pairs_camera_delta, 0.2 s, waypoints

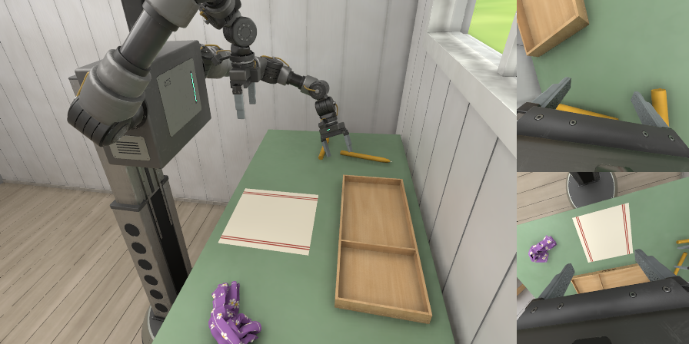R -34 -193 938, 7 85 53, 25 -53 81, 110. L 357 -90 1402, 30 95 6, -59 14 80, 110. Base. Camera 746, -7 -85 -53

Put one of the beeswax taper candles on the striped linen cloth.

R: position x=+0 y=+0 z=+0 | L: position x=-8 y=-14 z=+21 rotation rx=+5.0 ry=-7.8 rz=+2.8
